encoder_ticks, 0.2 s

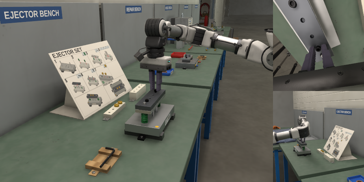R joints 8 99 -79 99 -79 99 4, 611 342 139, -1 0 -100, 100 -2 -1, 17. Torso joints 613. Base. Camera 158 1130 435, 54 -78 -32, -83 -56 -2
2135,3175,1150,3172,1151,3180,2092,17,613,0,0,2048

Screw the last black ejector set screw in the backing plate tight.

2135,3184,1143,3173,1158,3173,1745,17,613,0,0,2048
